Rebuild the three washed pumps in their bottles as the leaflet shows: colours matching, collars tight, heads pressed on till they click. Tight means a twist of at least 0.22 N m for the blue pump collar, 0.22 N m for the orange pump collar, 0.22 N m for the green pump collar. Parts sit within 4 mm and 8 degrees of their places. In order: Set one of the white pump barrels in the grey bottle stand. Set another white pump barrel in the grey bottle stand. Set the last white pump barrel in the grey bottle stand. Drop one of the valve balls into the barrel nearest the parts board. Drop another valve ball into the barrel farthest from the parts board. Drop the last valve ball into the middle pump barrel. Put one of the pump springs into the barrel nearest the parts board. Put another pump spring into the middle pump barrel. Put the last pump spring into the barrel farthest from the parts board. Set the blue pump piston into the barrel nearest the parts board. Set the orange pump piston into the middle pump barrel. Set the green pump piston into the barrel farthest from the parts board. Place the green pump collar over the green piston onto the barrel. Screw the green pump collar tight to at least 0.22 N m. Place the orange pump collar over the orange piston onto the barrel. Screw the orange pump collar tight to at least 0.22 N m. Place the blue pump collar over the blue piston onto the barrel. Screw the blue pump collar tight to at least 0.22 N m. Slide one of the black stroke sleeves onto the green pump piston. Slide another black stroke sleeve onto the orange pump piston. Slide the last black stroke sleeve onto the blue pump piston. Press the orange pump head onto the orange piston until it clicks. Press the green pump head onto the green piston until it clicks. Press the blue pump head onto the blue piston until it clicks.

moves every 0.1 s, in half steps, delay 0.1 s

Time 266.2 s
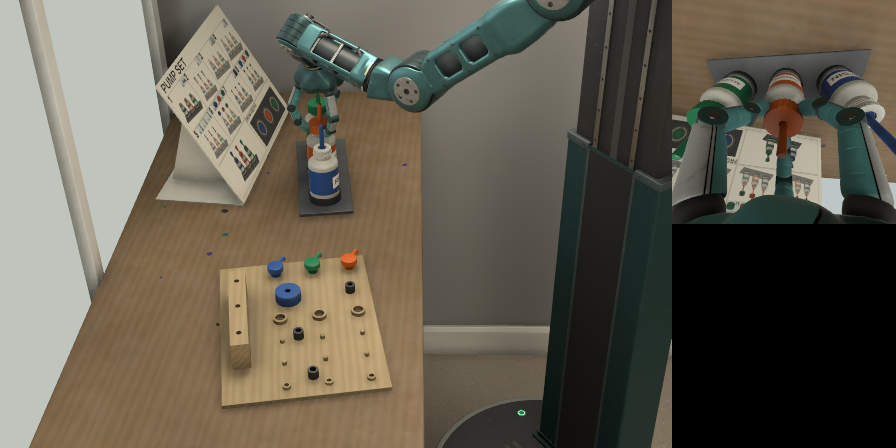C534 R476739698497600505432502427040t500471651i524514651m476514651e518684647

R500500500498500499500t500499500i501500500m499501500
R500500500498428499500
R501500498498398499500
R503500500500388500500t500500499
R504500501500386500500i499499499
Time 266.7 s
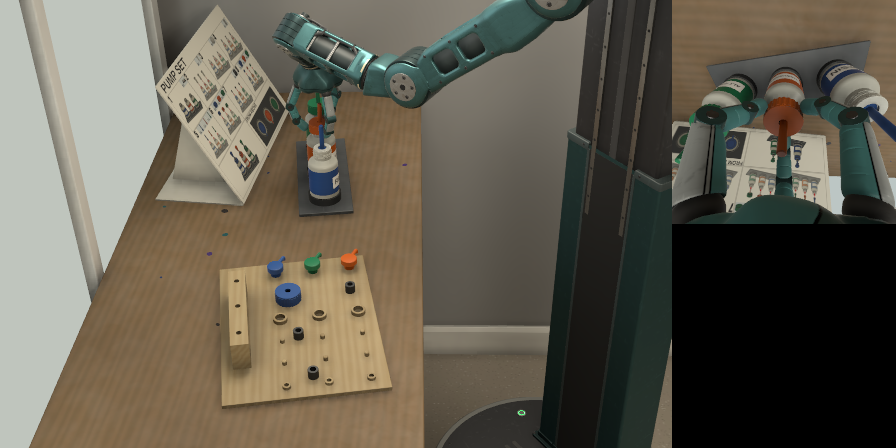C534 R475739698497600503450501413044t500469652i526515652m474515652e523690644

R502502501500386500500
R500502503500388500500
R502500501502396501500t500500501i502501501m500500501
R502500501502432501500t500503500i495497499m506496498
R500500500500472500500t500516494i478487490m523487489
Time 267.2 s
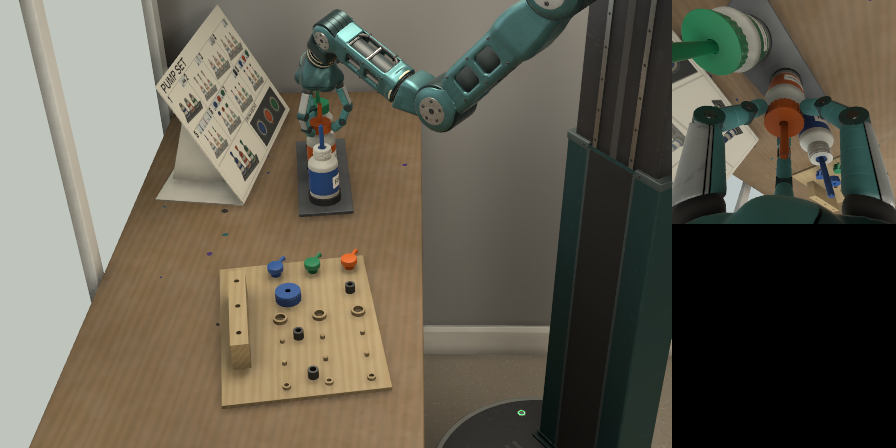C534 R476739698495600499551501414045t500469651i527515651m474515652e535701642

Rt500528487i465480478m536479477
Rt500525488i467481479m534481478
Rt500520491i472484484m529483483
Rt500516493i476486487m525486486
Rt500514495i479488490m522487489
Rt500512495i481489491m520489490
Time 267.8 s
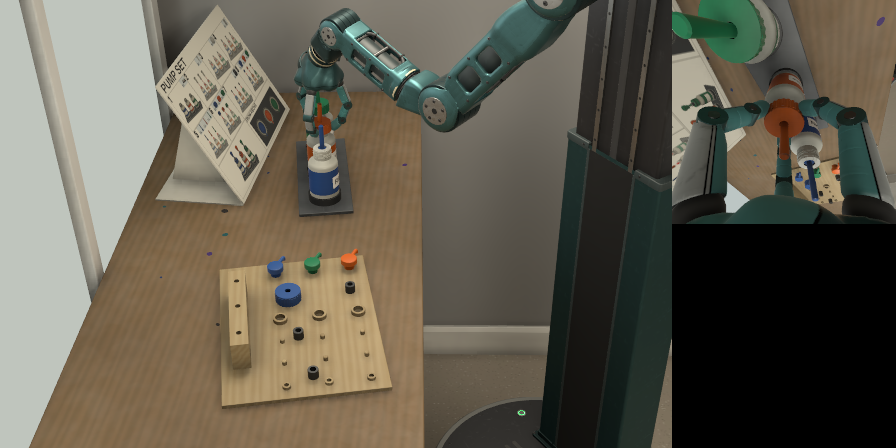C534 R476739698496600498561501421039t500472651i524514651m476514651e536701643

R500498500500526500500t500511496i482490492m518490491
R501500498500572500500t500510496i484491493m517490492
R501500498500604500500m517491492
R501500498500614500500t500509497
R500500500500616500500
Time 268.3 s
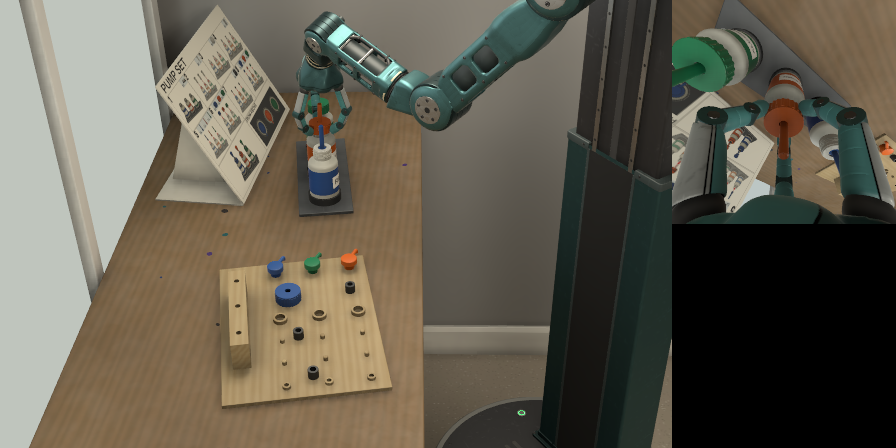C534 R476739698495600501497501400040t500472651i524514651m476514651e530697642

R498498499501614498500
R498498499501612498500t500505498i492495497m509495497
R498498499502608501500t500501500i499500500m501500500
R500498500502574501500t500499500i501500500m499500500
R500500500500492500500t500499500i501501500m499501500
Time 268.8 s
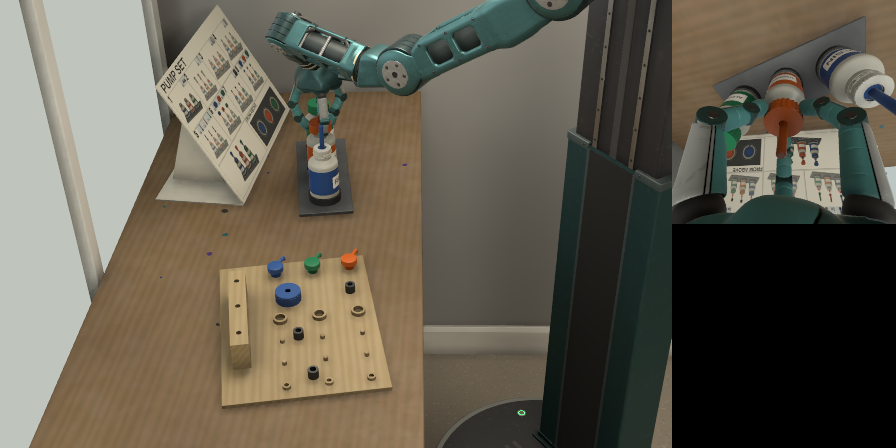C534 R476739698498600505419502441042t500470651i525515652m475514652e518684647

R500500500498424499500
R501500498500394500500
R503500500500388500500
R504500501500386500500
R502500501500386500500
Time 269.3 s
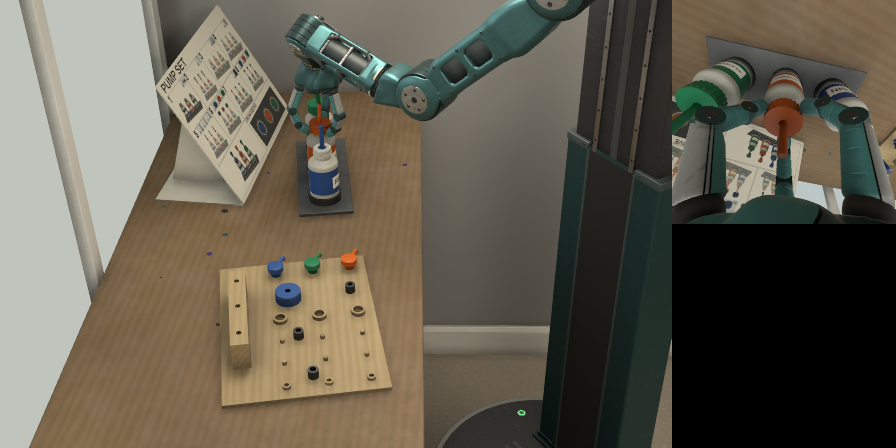C534 R476739698496600501493501400044t500469651i526515651m474515652e529697642

R502502501500386500500
R502500501502398501500t500501501i499500501
R502500501502438501500t500504499i493496498m508496497
R500500500500486500500t500515495i480488491m521488490
R501500498500546500500t500524489i470482482m532482481
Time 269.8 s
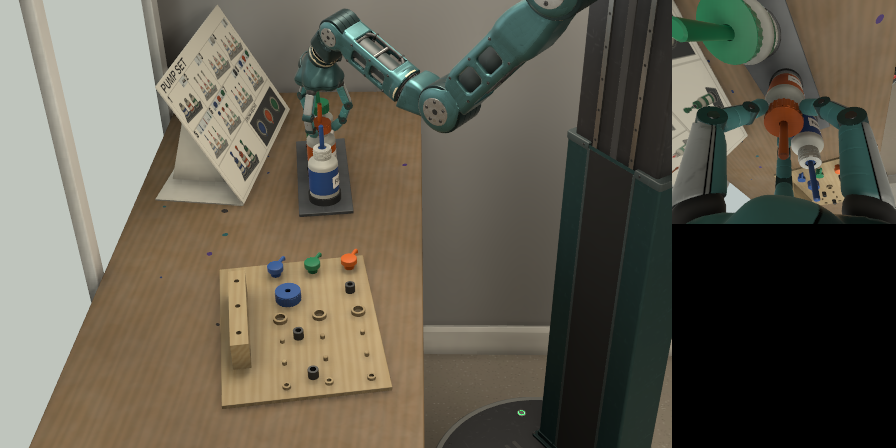C534 R476739698495600499559502420042t500471651i525514652m475515652e536701643

R501500498500594500500t500520491i474485486m528484485
R500500497500612500500t500517493i479488489m524486488
R498500499500616500500t500514494i482490491m520488490
R498500499500616500500t500512496i484491493m518489492
R498498499500614500500t500508497i489494496m513492495
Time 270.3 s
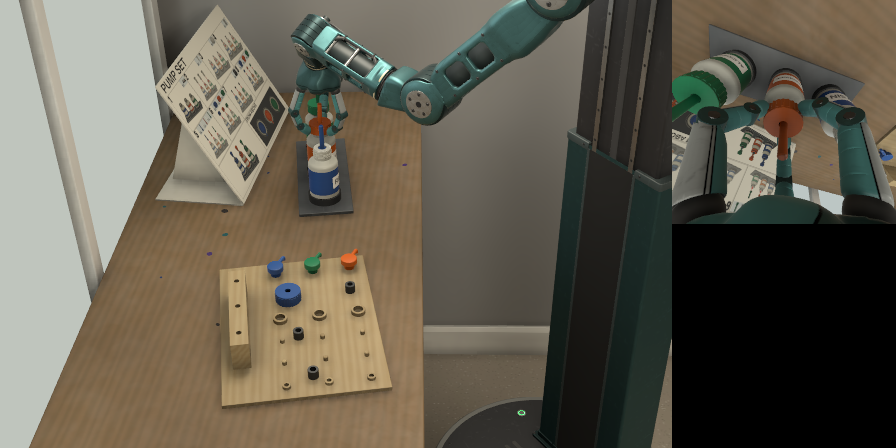C534 R476739698496600503474501404039t500472651i524514651m476514651e528696642

R498498499501610498500t500502499i497498499m504498499
R500498500501596498500t500500499i501500500m500500499
R502498501500526500500t500499500m499500500
R502500501500444500500t500499500i501500500m499500500
R501500498500402500500
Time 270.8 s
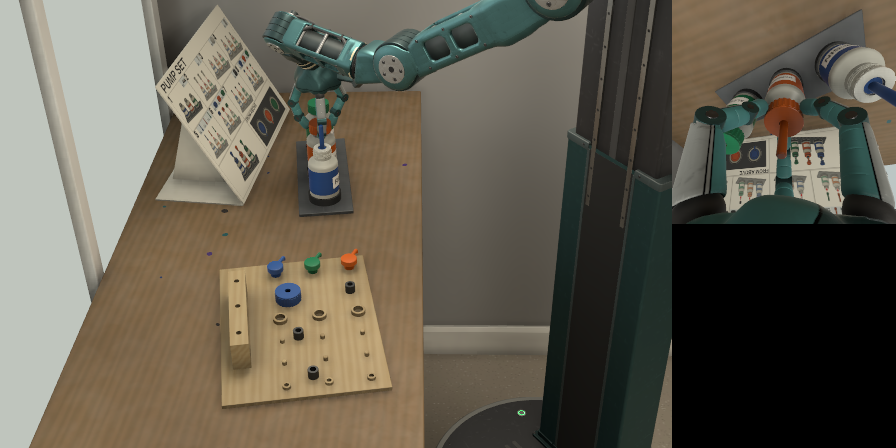C534 R476739699498600505429502429044t500469651i526515652m474515652e519685646

R503500500500390500500
R502500501500386500500
R502502501500386500500
R502502501500386500500
R502500501500388500500t500498501i501500501
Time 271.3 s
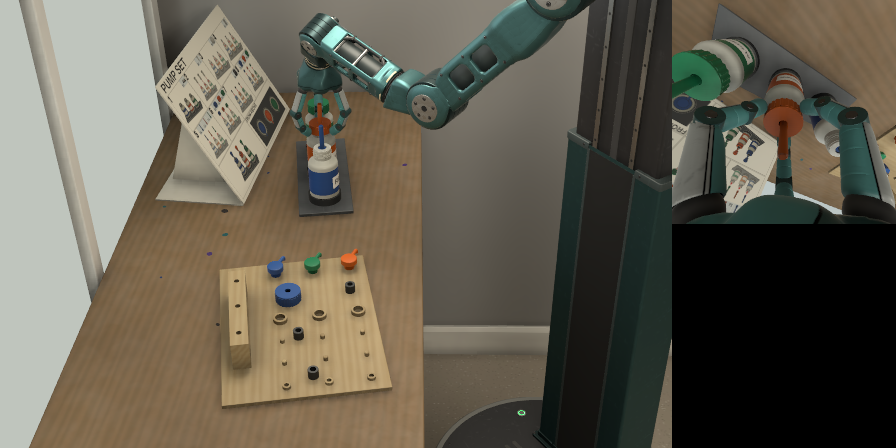C534 R476740698496600500528501404045t500469651i526515652m474515652e533700642

R502498501502420501500t500499501i499500500m501499500
R502500501500464503500t500512497i484491494m516491494
R500502500500524500500t500524490i471483484m529483484
R500500500498580499500t500526488i468481480m533481480
R498500499500608500500t500519492i474485486m527484485
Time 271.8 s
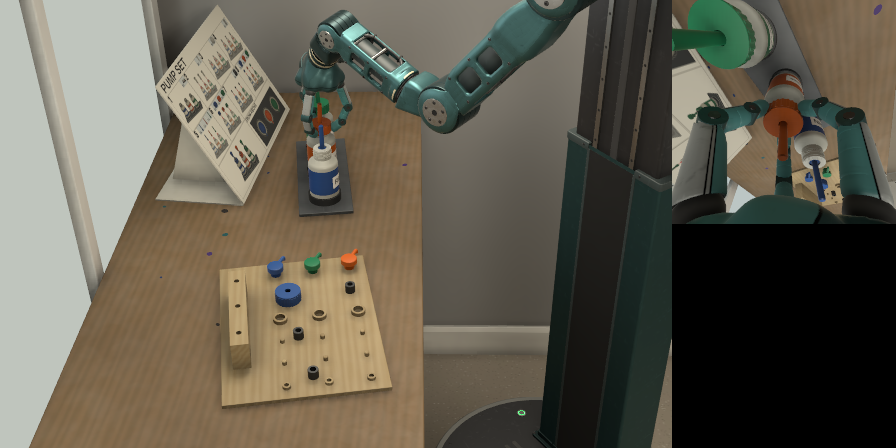C534 R476739698495600500545502411039t500472651i523514651m476514651e536701642

R498500499500614500500t500514494i480488490m522488489
R498500499500616500500t500511496i483491493m518490492
R498500499501616498500t500509497i487493494m514492494
R498498499501612498500t500504499i494497498m507496498
R499498502500608500500t500501500i499500500m501500500
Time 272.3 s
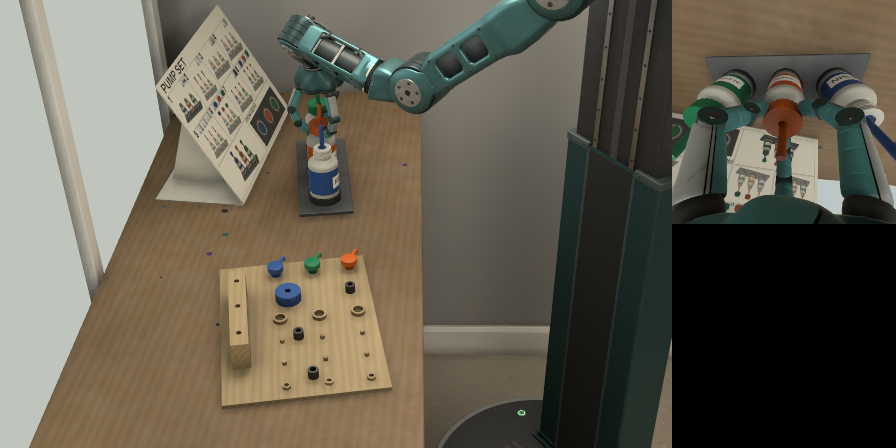C534 R476740698498600505434502425040t500471651i524514651m475514652e520687645

R500498500500558500500t500499500i501500500m499500500
R502500501500474500500i501500500m499501500
R500500500500414500500t500499499
R501500498500392500500
R503500500500388500500
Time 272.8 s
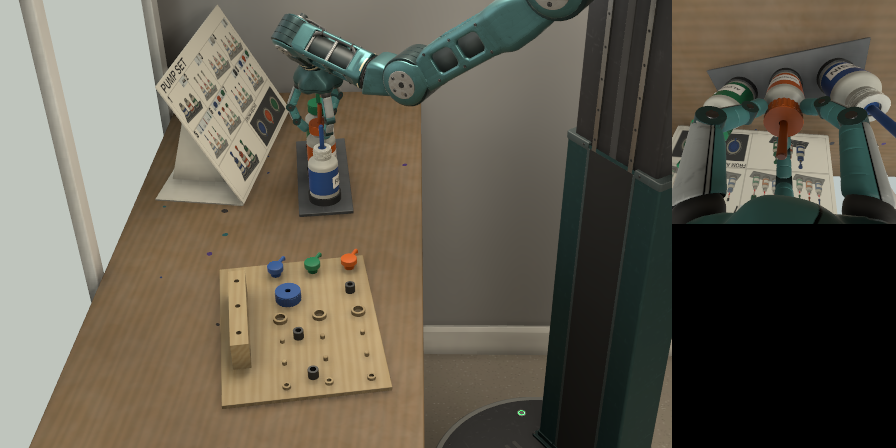C534 R476739698497600503456502410045t500469651i526515652m474515652e524692643

R503502502500386500500
R502502501500386500500
R502500501500386500500
R502500501502402501500t500501502i501501501
R502500501502446501500t500506499i490494496m511494496
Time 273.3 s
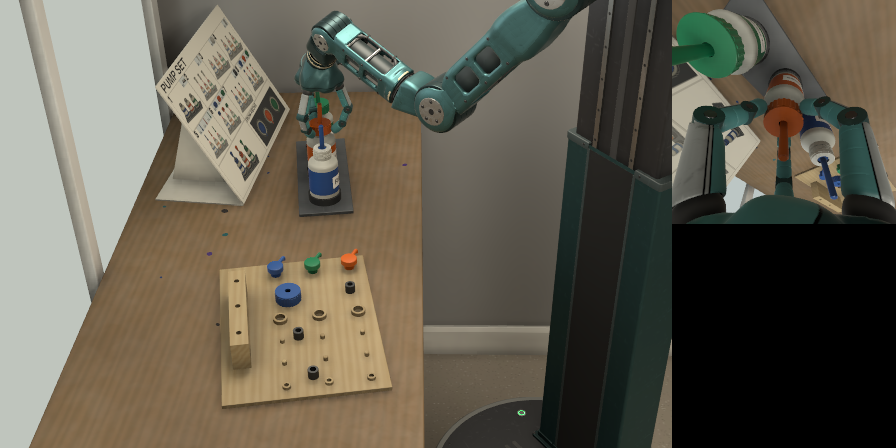C534 R476740698496600499555502416045t500469651i526515652m474515652e536701642

R500500500500500500500t500518494i475486488m525486488
R500500500498558499500t500524488i468482480m532481480
R498500499500598500500t500519492i474485486m527484485
R498500499502614501500t500514494i480488490m522487489
R498498499502616501500t500511495i483490492m519489491
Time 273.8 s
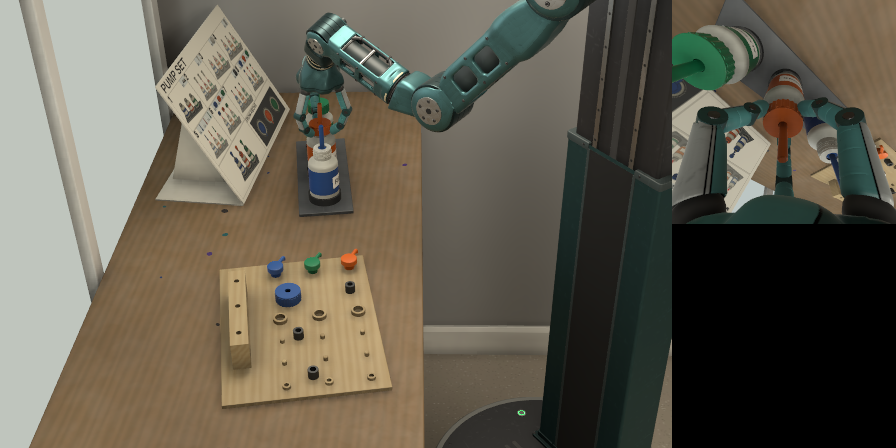C534 R476740698495600501514502401039t500472651i523513651m476514651e533700641

R498498499500616500500t500510496i485491493m517490492
R497498500501614498500t500506498i491495497m510494496
R499498502501608498500t500502500i498499500m502499500
R500498500501588498500t500499500i501500500m499500500
R502498501500514500500m499501500
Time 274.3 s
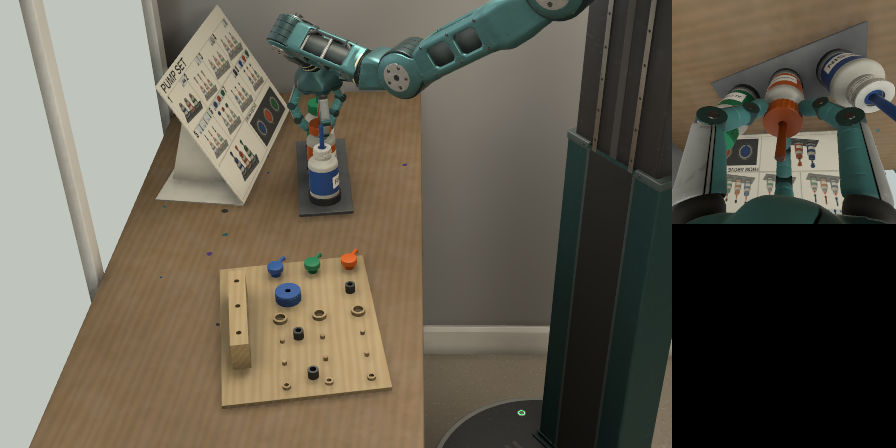C534 R476740698499600506417502444042t500470652i525514652m474515652e516681648

R502500501498438499500t500499499i500500499
R503500500498400499500
R503500500500390500500
R503500500500388500500
R502500501500386500500
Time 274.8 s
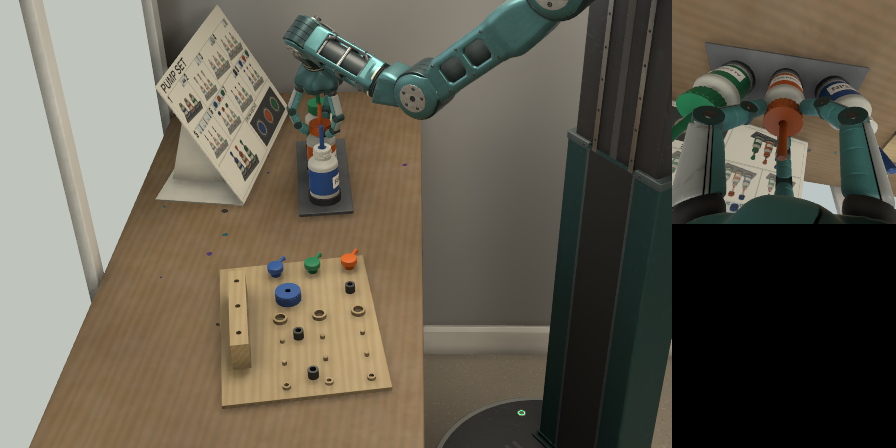C534 R476740698496600502487502401044t500469651i526515651m474515652e528696642

R502502501500386500500
R502502501500390500500t500498502i502501502m500500501
R500500503500424500500t500499501i499499500m503498499
R499500502500468500500t500515495i480488491m521488490
R500500500500492500500t500529487i465480478m536479477
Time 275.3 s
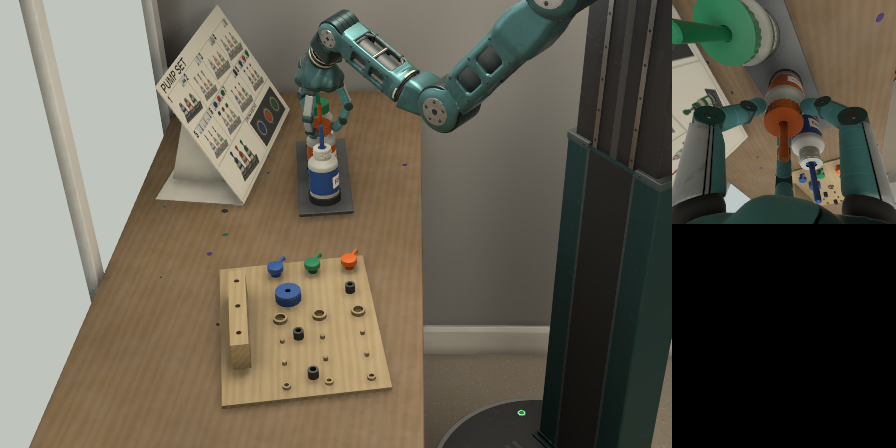C534 R476740698496600499561501420041t500470651i525514651m475514652e536701643

Rt500528486i464479475m537479475
Rt500522490i469482481m532482480
Rt500518492i474485485m527484484
R500498500499502502500t500514494i478488489m523487488
R500498500500538500500t500512495i480489490m520488490
R501498498500586500500t500511496i481490491m519489491
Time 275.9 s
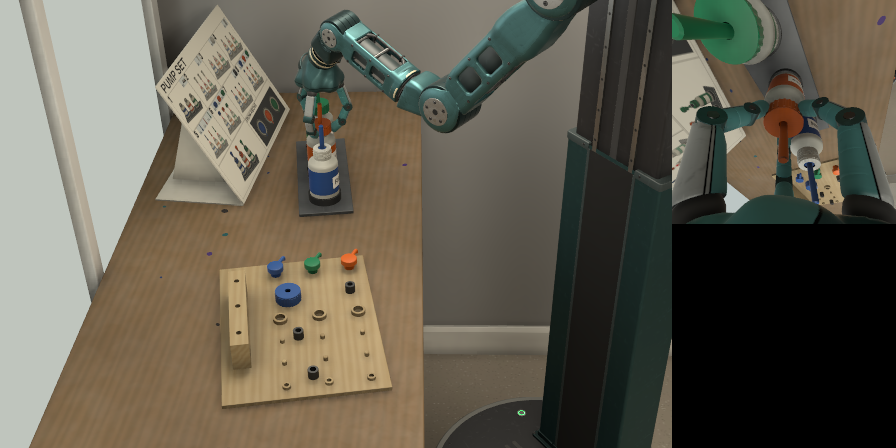C534 R476740698496600499551501414039t500471651i524514651m476514651e536701642

R501500498500610500500
R500500500500614500500
R498498499503614500500i482490492
R498498499503616500500t500510496i485492493m517491492
R500498500500610500500t500504499i493496498m507496498
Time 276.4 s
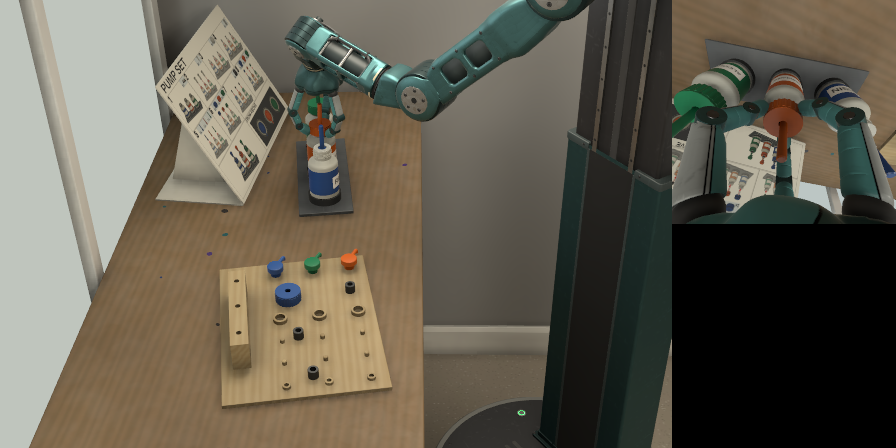C534 R476740698497600504450502414039t500471651i524514651m476514651e523691644

R500498500500604500500t500499500i500500501m499500500
R500498500501556498500i501500500
R502498501500472500500t500499500m499500500
R500500500499414502500i500500499
R503500500500392500500
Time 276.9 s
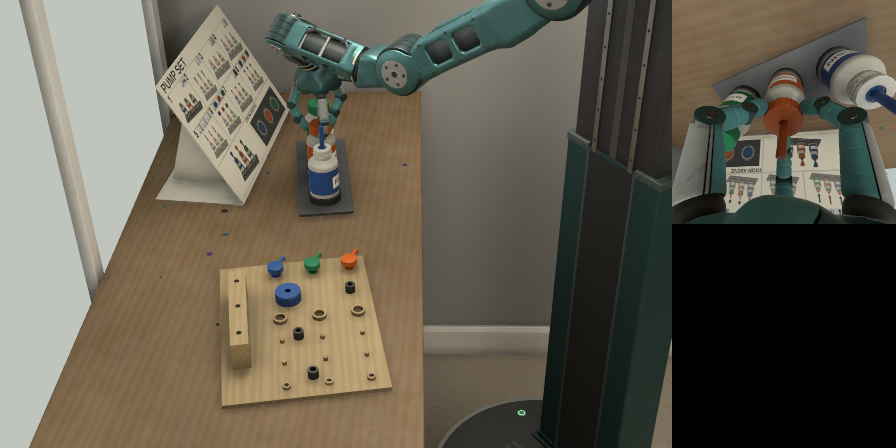C534 R476740698498600504431502428044t500469651i526515652m474515652e518684647

R503500500500388500500
R502502501500386500500
R502502501500386500500
R502500501500386500500
R502500501502404501500t500502501i502501501
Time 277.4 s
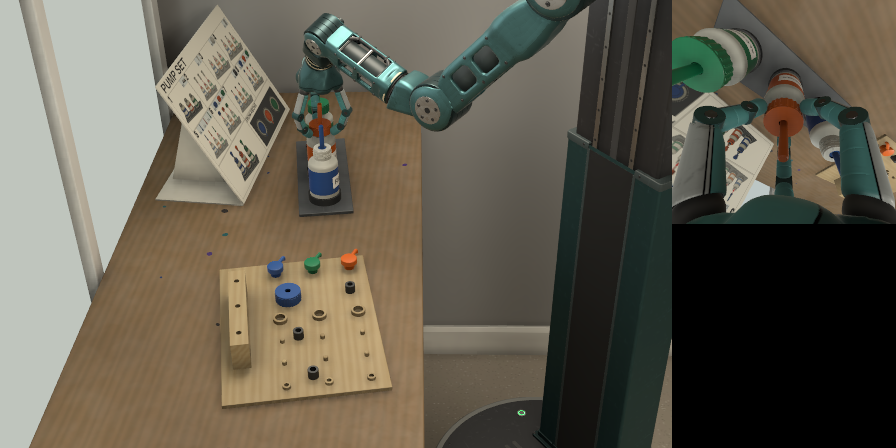C534 R476740698496600499540501408044t500469651i526515651m474515652e534700642

R502500501502446501500t500506498i490494497m511494496
R502500501500498500500t500518493i476486488m525486487
R501502498498558499500t500525488i468482481m533481480
R500500497500600500500t500520491i474485485m529483483
R498500499500614500500t500517493i478487489m525486487
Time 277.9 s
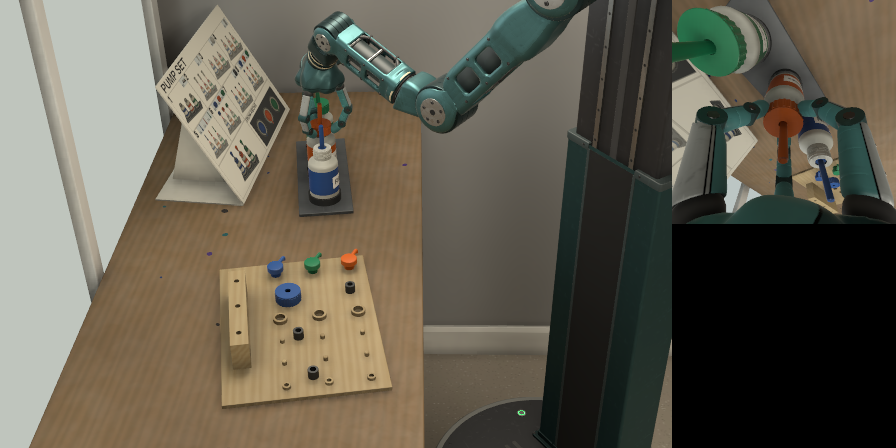C534 R476740698495600500523501403039t500472651i523513651m476514651e533700641

R498500499500614500500t500515495i481489491m522487489
R498498499501616498500t500513495i482489491m521488490
R498498499501614498500t500508497i489493495m513492494
R499500502501608498500t500502499i498499499m503498499
R502498501501592498500t500500499i501500500m499500500
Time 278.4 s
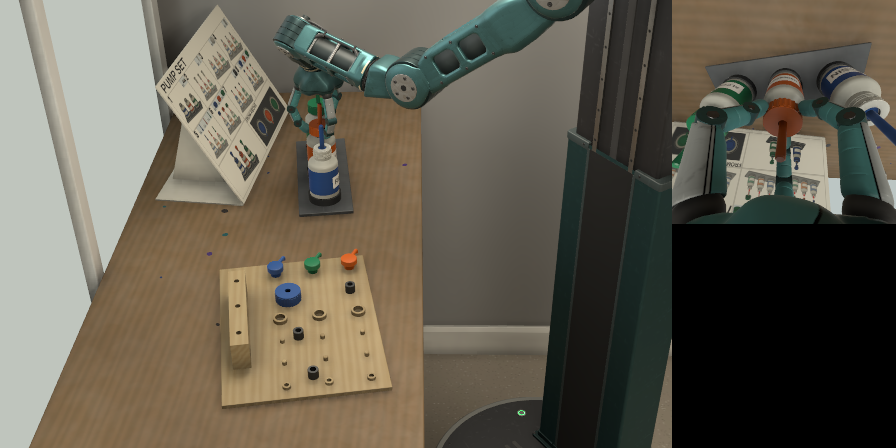C534 R476740698498600505434502425040t500470651i524514651m477514651e522689644

R502498501500518500500t500500499m498501500
R502500501499440502500t500499500
R503500500500400500500
R503498500500390500500
R503500500500388500500
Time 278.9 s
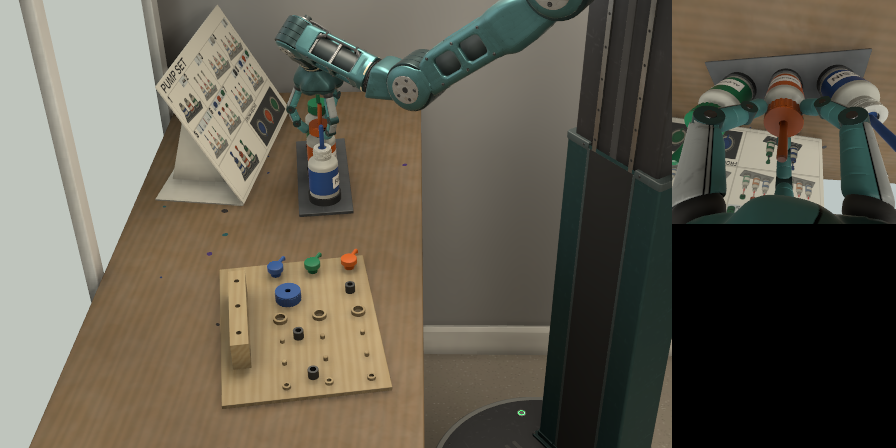C534 R476740698497600503466502406044t500469651i526515651m474515651e525693643

R502500501500388500500t500501500
R502500501500386500500
R502500501500388500500t500497501i502501501m500500501
R500500503502424501500t500507499i490494497m510494497
Rt500520493i474485487m526485487
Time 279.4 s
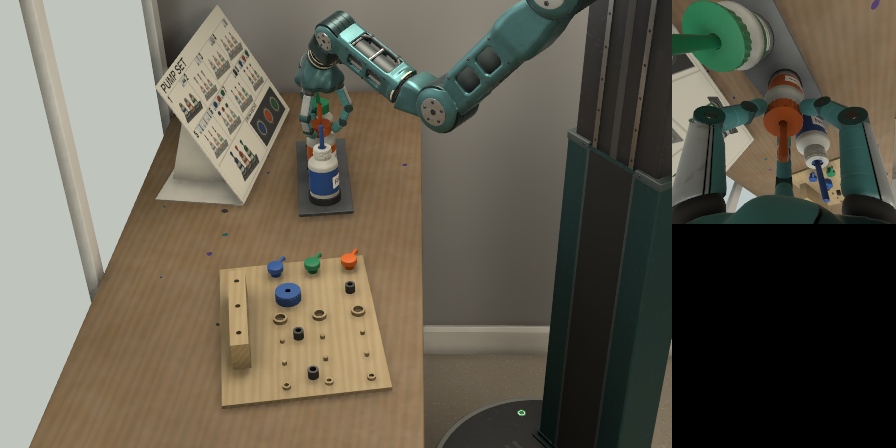C534 R476740699496600499558502419044t500469651i525515651m474515652e536701643

R501502498500530500500t500532484i462478473m538478473
R501500498500584500500t500525488i466481478m534481478
R501500498500610500500t500520491i473485485m527485485
R502500501500618500500t500516493i478487489m520489490
R499500502502620501500t500514495i484490493m518490492
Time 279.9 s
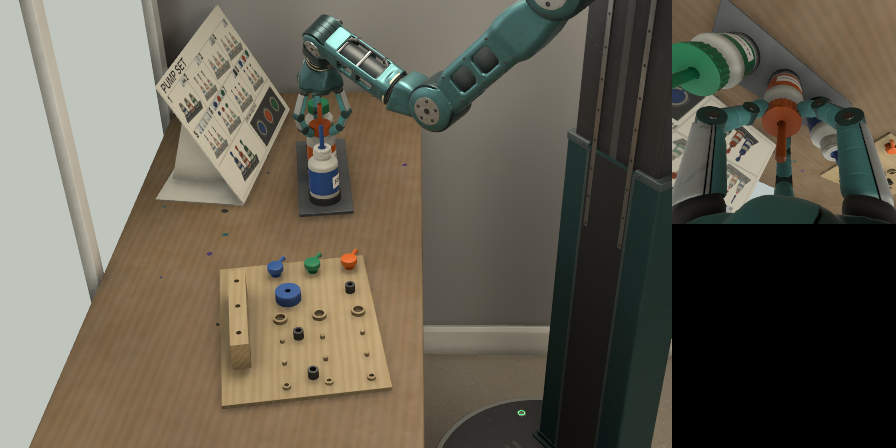C534 R476740698495600502504502400039t500470651i523513651m477513651e532699641

R499500502500620500500t500514495i484491493m516491493
R498500503500614500500t500513495i486492493
R499498504501610498500i486492494m515491493
R503498502501584498500i486491494m514491494
R504498501501542498500i485491494m514491494
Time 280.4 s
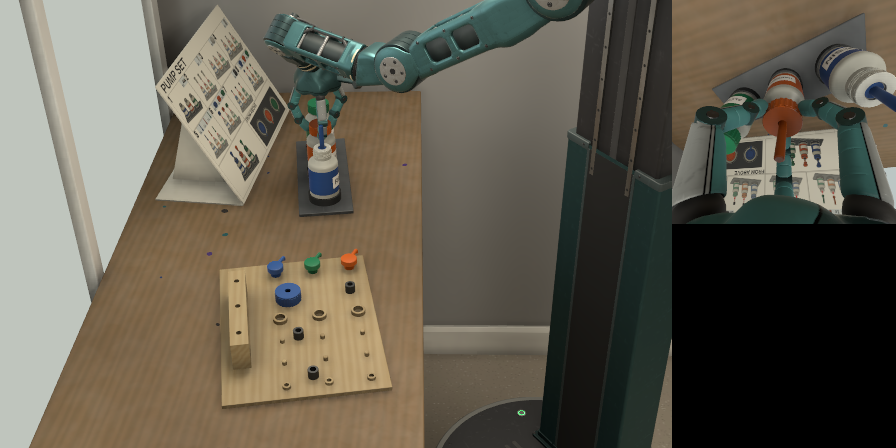C534 R476740698500600506414503448040t500470651i524514651m476514651e515679649

R503498502500514500500i485490493m515490493
hold
Rt500511496i485491493
Rt500505498i492495497m508495497
R502498501t500499500i499500500m501500500
Ri501500500m499500500
Rt500498500i501501500m499500500
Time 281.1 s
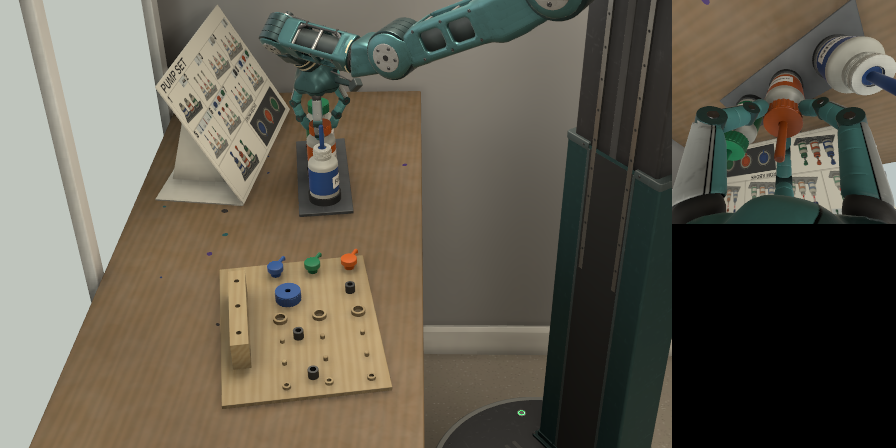C534 R476740698501600506412503453042t500470651i525514652m474515652e515677650

Rt500498500i501501500m499501500
Rt500497500i502501500m499501500
Ri502501499m498501499
hold
Ri502501500m498501500
Rt500498501i503502501m497501501
hold
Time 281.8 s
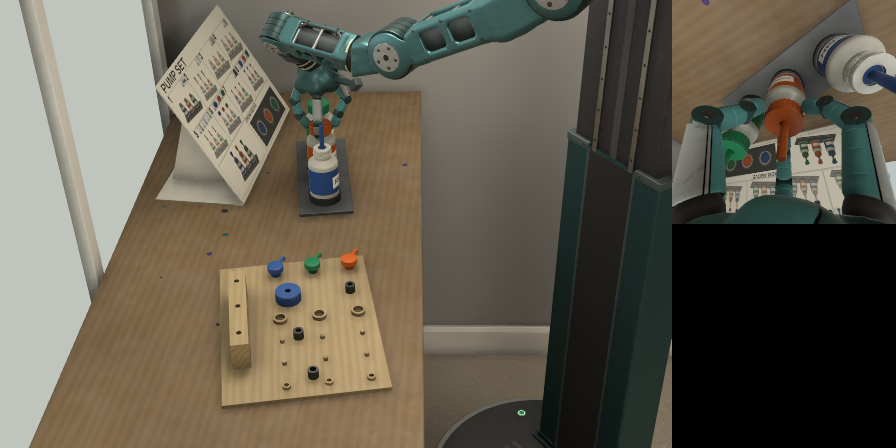C534 R476740698500600506411503454050t500467651i529516651m471517652e514677650

Rt500497501
hold
hold
R500476500500490500500
R500448500500480500500
R496428499500476500500
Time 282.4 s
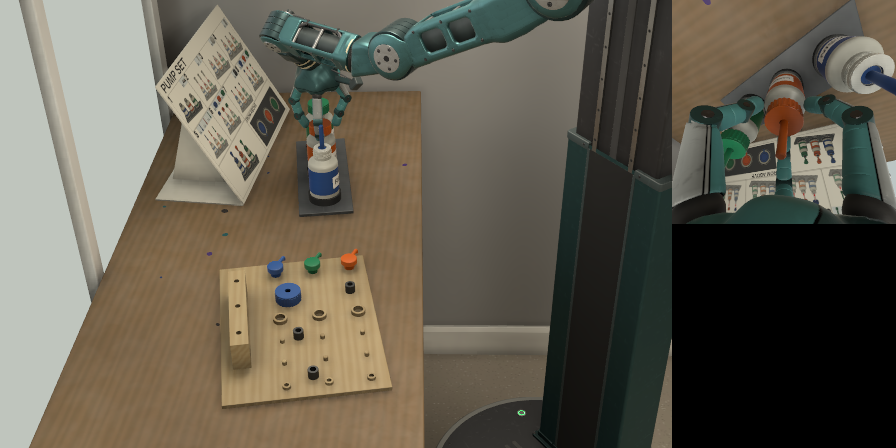C534 R476738698500600506413503451054t500464652i531518652m469518652e515678649

R491422498500472500500
R481438499501468498500
R471466499500464497500
R465482494500462497500
R465492484500464497500
